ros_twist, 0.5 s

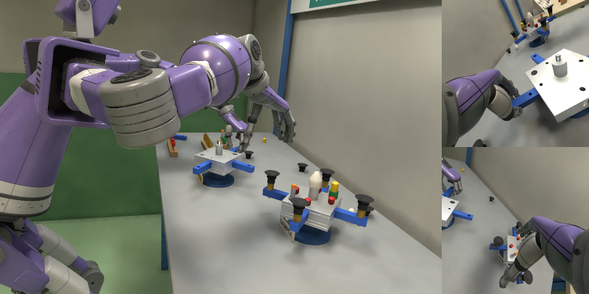R 433 -369 251, 0 0 -100, 100 0 0, 96, tips 15 -12 123, 21 106 124, 4 106 125, -13 107 122. L 614 -11 86, -5 -5 -100, -42 91 -3, 15, tips 15 -31 124, 23 -61 125, 6 -62 125, -10 -42 56. Base. Camera -81 -939 468, 53 79 -31, 84 -54 6

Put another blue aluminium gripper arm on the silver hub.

right_twist: {linear: {x: 0.000, y: 0.000, z: 0.000}, angular: {x: 0.00, y: 0.00, z: 0.00}}
right_gripper: {position: 0.096}
right_thumb: {thumb_x: 0.000, thumb_y: 0.000, thumb_z: 0.000}
right_index: {index_x: 0.000, index_y: 0.000, index_z: 0.000}
right_middle: {middle_x: 0.000, middle_y: 0.000, middle_z: 0.000}
right_ring: {ring_x: 0.000, ring_y: 0.000, ring_z: 0.000}
left_twist: {linear: {x: -0.024, y: -0.010, z: 0.001}, angular: {x: 0.00, y: 0.00, z: 0.00}}
left_gripper: {position: 0.000}
left_thumb: {thumb_x: 0.000, thumb_y: 0.000, thumb_z: 0.000}
left_index: {index_x: 0.000, index_y: 0.000, index_z: 0.000}
left_middle: {middle_x: 0.000, middle_y: 0.000, middle_z: 0.000}
left_ring: {ring_x: 0.000, ring_y: 0.000, ring_z: 0.000}
cmd_vel: {linear: {x: 0.000, y: 0.000}, angular: {z: 0.000}}
